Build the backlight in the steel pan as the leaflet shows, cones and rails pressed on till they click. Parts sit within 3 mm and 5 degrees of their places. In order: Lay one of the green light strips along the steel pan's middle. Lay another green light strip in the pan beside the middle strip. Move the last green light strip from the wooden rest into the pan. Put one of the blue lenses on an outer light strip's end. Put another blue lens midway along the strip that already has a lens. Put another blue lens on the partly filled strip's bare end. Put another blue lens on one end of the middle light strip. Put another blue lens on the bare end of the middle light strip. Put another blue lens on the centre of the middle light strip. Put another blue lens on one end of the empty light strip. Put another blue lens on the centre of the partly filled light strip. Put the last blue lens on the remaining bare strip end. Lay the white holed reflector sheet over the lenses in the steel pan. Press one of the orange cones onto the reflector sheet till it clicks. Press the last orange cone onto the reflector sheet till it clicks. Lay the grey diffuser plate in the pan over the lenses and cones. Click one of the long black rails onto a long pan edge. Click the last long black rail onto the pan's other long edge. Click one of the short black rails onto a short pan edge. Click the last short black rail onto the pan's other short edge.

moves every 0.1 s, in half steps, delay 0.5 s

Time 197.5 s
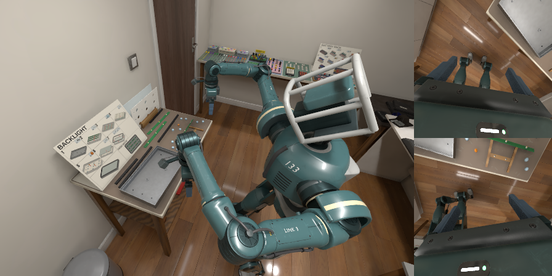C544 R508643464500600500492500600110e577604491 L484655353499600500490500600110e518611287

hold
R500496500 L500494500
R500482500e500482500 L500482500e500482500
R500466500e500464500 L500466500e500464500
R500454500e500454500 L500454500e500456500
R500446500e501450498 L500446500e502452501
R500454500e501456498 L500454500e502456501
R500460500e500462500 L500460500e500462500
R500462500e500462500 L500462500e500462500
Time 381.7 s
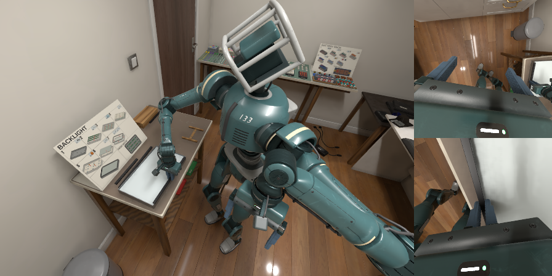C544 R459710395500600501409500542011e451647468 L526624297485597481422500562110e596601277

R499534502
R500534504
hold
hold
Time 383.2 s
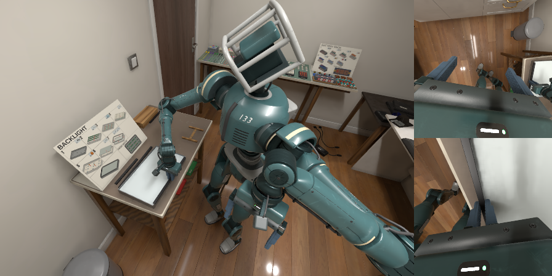C544 R459711395500600500409500542011e451648468 L526624297485597481422500562110e596601277

hold
R498500499500500500512
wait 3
R499490502
R494466503501500498500
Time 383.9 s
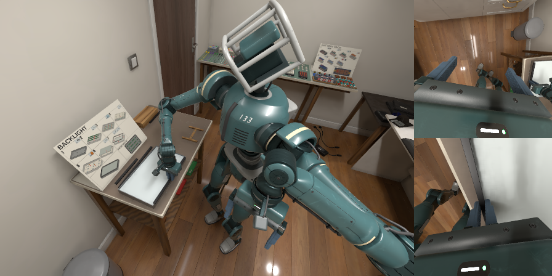C544 R459711395500600500409500542020e451647468 L526624297485597481422500562110e596601277

R473452513
R433466532500498500500
R400484549500496500500
R385494554502496501500
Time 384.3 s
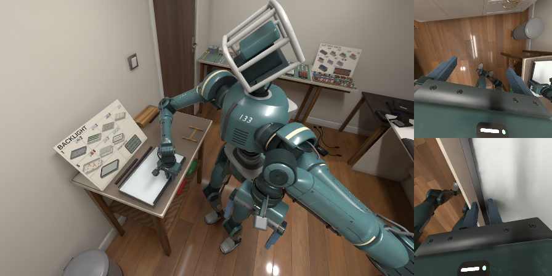C544 R459710395500600500409500542023e451647468 L526624297485597481422500562110e596601277

R382500555502496501500
R382500555500496500500
R382504555500496500500
R391510551500496500500
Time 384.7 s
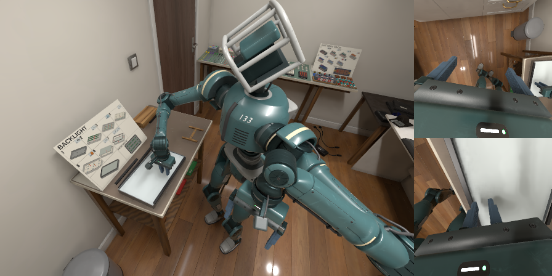C544 R446702401501600500409501541023e450640475 L526624297485597481422500562110e596601277

R410520543
R448536525501498503500
R479544509
R496532503
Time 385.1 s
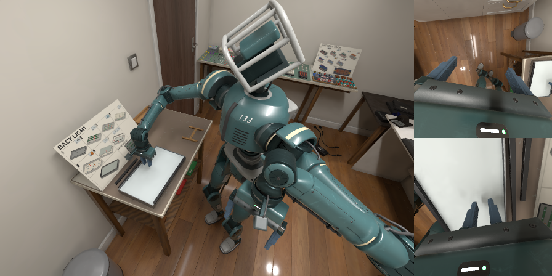C544 R420702414501600500408501538023e449635481 L526624297485597481422500562110e596601277

R500514500500500500500
R501508498
hold
hold
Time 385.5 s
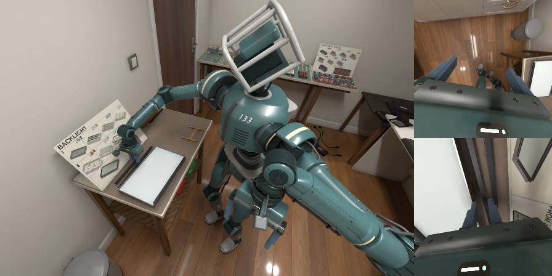C544 R407710421501600501407500537023e449637479 L526624297485597481422500562110e596601277

hold
hold
R500500500500500500494
hold
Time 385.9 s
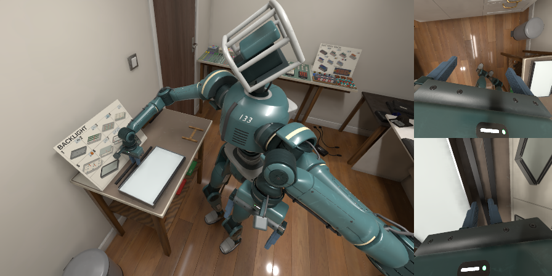C544 R407711420501600500407500537023e449638478 L526624297485597481422500562110e596601277

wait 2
R500504500
R499514502
R501522503499498502500
R502522501
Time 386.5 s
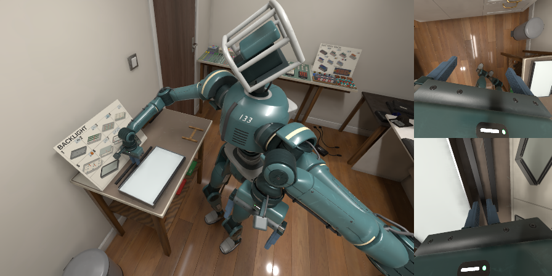C544 R407711420501600500407500537017e449638478 L526624297485597481422500562110e596601277

R500518500e499500497
R500514500
R500510500
hold
hold
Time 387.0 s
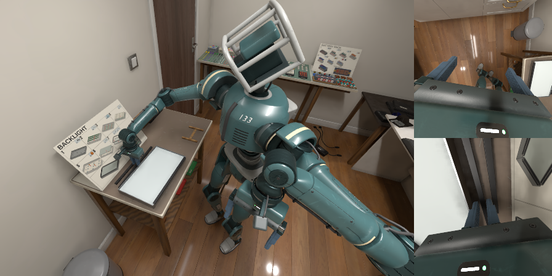C544 R407714421500600500407500537017e450639478 L526624297485597481422500562110e596601277

hold
R500500500500500500483
hold
hold
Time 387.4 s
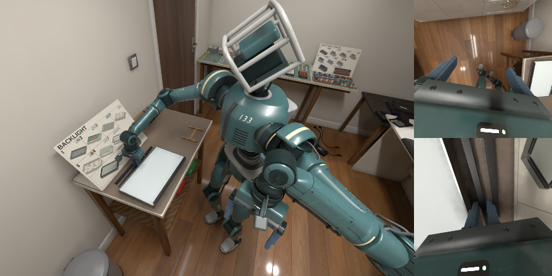C544 R407717421500600500407500536017e450639477 L526624297485597481422500562110e596601277

hold
hold
hold
R500470500
R498442499498500499500
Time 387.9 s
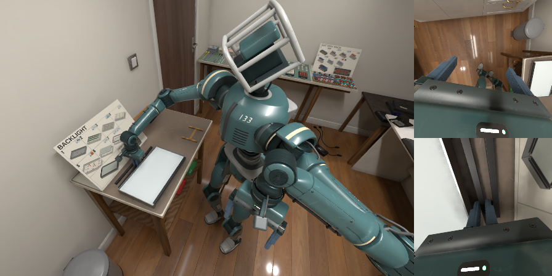C544 R407717421500600500407500536011e450639477 L526624297485597481422500562110e596601277

R500426496497502494500
R506430492496504486500
R510456485492508477500
R511488483490510472500
R509512487492506477500
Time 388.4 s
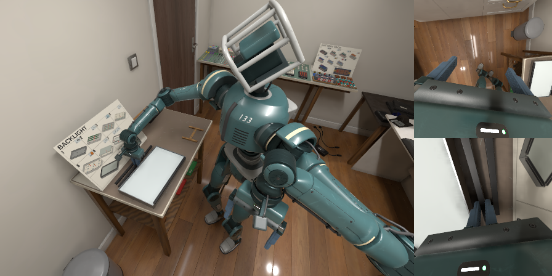C544 R407709421500600499407501537011e449637479 L526624297485597481422500562110e596601277

R507526490495502488500
R505524496
R501516498
hold
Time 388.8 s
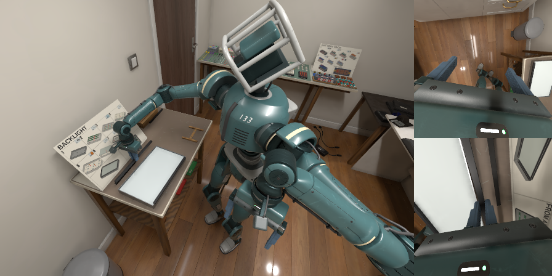C544 R409701418515599493410516541011e448635478 L526624297485597481422500562110e596601277

R499504502
hold
hold
R500500500
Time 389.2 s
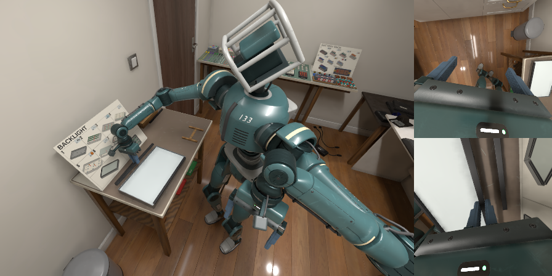C544 R410706417520598490412522541011e448637476 L526624297485597481422500562110e596601277

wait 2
R505506498
R510512494500502500500
R510512494
R508510498
R506506497
R506502497
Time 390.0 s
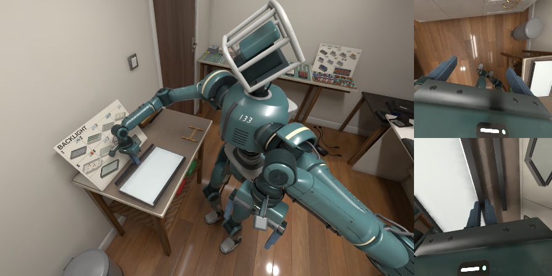C544 R410707417520598490411522541011e448637476 L526624297485597481422500562110e596601277

R506502497
R505502498
R504504500500500504500
R502502501503500511500
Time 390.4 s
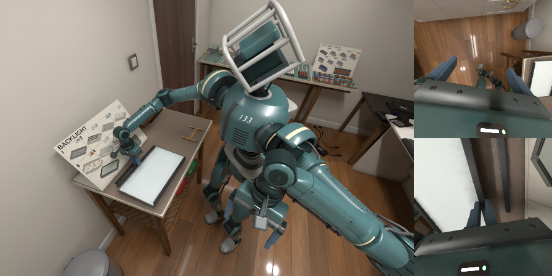C544 R412709416519598491412522542011e449638476 L526624297485597481422500562110e596601277

R502504501506500514500
R500504500509500518500
R498504499508500520500
R498502499509500518500e498492504
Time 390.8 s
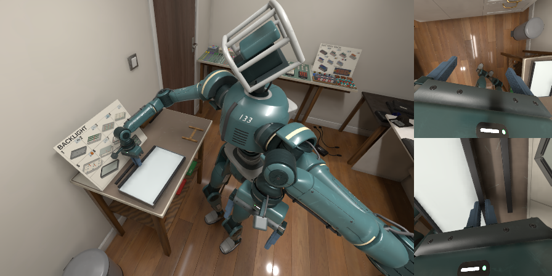C544 R413709415519598491412521542011e449638476 L526624297485597481422500562110e596601277

R500500500505502512500
hold
R500502500
R500502500500500500500
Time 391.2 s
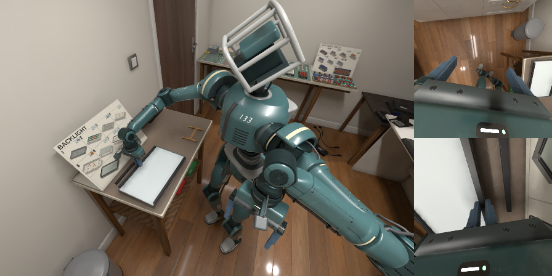C544 R413709415506600496410507542011e450638478 L526624297485597481422500562110e596601277

hold
hold
R500502500
R500506500
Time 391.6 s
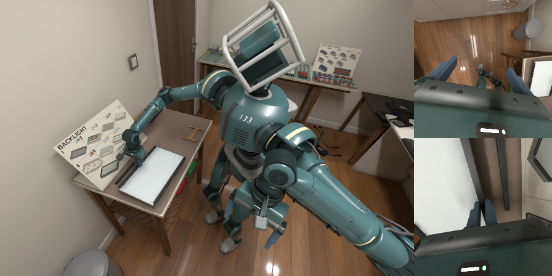C544 R413710415500600499410500543011e449637478 L526624297485597481422500562110e596601277

R500512500
R500516500
R500522500
R500528500
R502534501
R502536501
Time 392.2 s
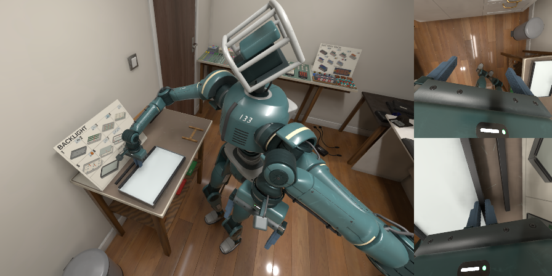C544 R413710415500600499410501543011e449637478 L526624297484597481422500562110e596601277

R502540501
hold
hold
R502536501501500498500
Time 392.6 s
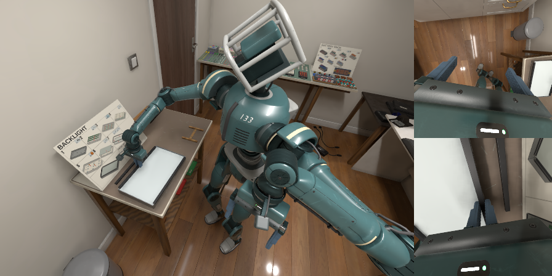C544 R413710416500600499410500543011e449638478 L527624297484597481422500562110e596601277

R501520498
R501502498
R500500496
R500498496
hold
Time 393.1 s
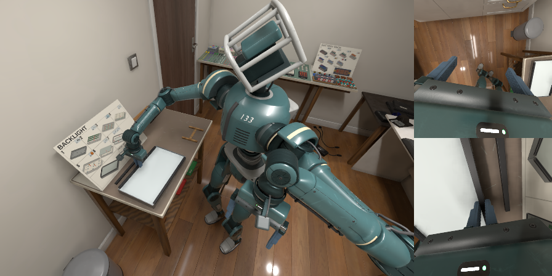C544 R413710416499600499410500543011e449638478 L527624297484597481422500562110e596601277

hold
R500500500500500500500
hold
hold
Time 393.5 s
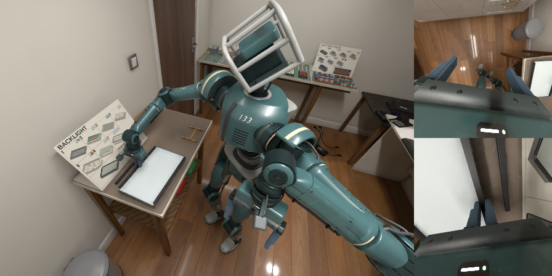C544 R413710416500600499410500543011e449638478 L526624297485597481422500562110e596601277

hold
R500500500500500500515
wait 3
R500498500
R501476503
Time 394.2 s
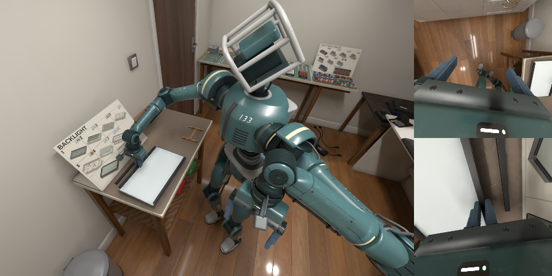C544 R413710415500600499410500543021e449638478 L526624297485597481422500562110e596601277

R503450511
R513452548
R525472593500498500500
R531492621
R535498627501498498500
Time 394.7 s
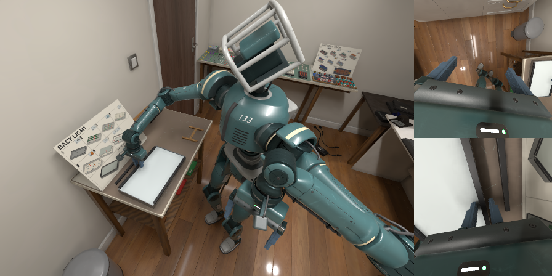C544 R413709416500600499410500543026e449637479 L526624297485597481422500562110e596601277

R535500625501498498500
R535500627500498500500
R534502624500498500500
R535502625501498498500
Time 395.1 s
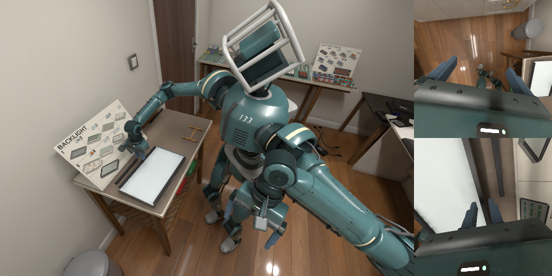C544 R418701433499600499409500542026e456629495 L526624297485597481422500562110e596601277

R535500627501498498500
R533500626500498500500
R535500627500498500500e559434529
R535500625
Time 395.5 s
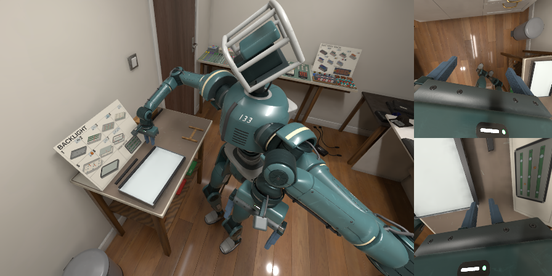C544 R425701457499600499409499541026e469616513 L526624297485597481422500562110e596601277

R534500624500498500500
R534500624
R534500624501498498500
R533500626503496499500
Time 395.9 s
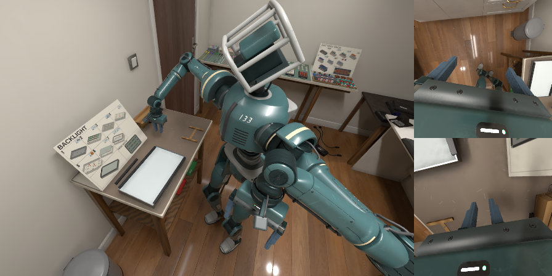C544 R434701488499600500408499539026e483600521 L526624297485597481422500562110e596601277

R518500625
R496498627
R454500607500498500500
R417502585
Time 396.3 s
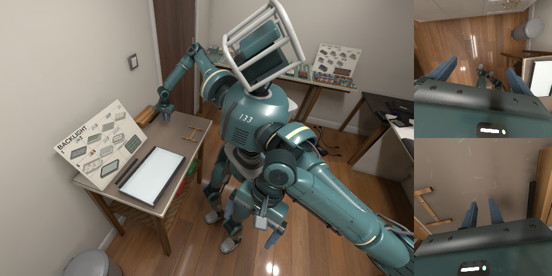C544 R441701511499600500408499539026e492591523 L526624297485597481422500562110e596601277

R400508560
R402512543
R424524528
R457540513
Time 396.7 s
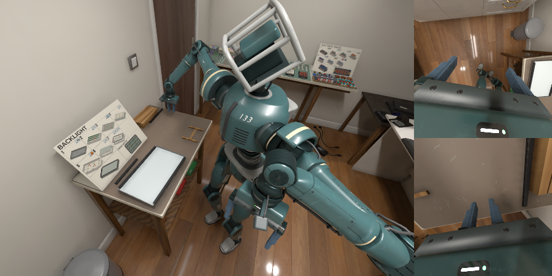C544 R442700541499600500407499537026e493594524 L526624297484597481422500562110e596601277

R482542504
R495530502
R500514500
R500506500
